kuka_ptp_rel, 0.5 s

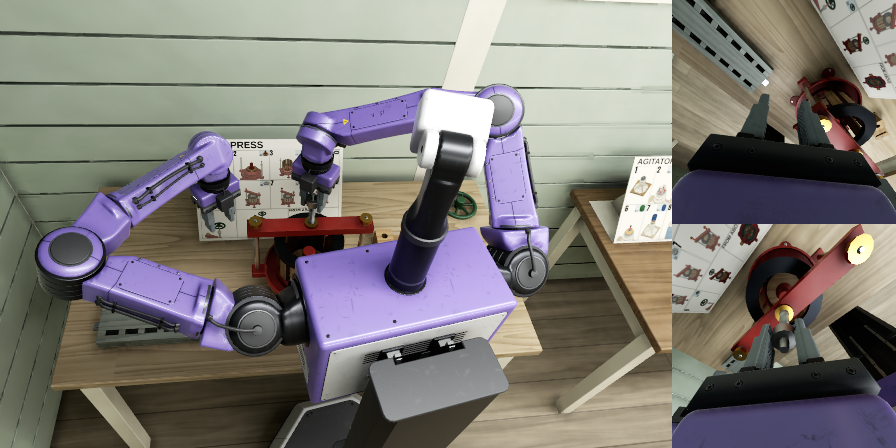R joints 136 4 61 98 114 79 91, 402 55 337, 0 0 -100, -67 -74 0, 31. L joints 135 66 50 122 -43 -100 -74, 421 270 300, -1 0 -100, 44 -90 0, 41. Torso joints 801. Base. Camera -317 287 1198, 58 -24 -78, -27 -96 9

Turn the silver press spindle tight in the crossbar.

R: PTP_REL {A1 5.33, A2 -3.69, A3 -5.14, A4 -0.20, A5 9.65, A6 -4.51, A7 52.43}
R: GRIP(22.0)
L: PTP_REL {A1 -0.17, A2 0.01, A3 -0.04, A4 -0.08, A5 -0.18, A6 0.15, A7 -0.15}
SET_torso({t1 0.8})
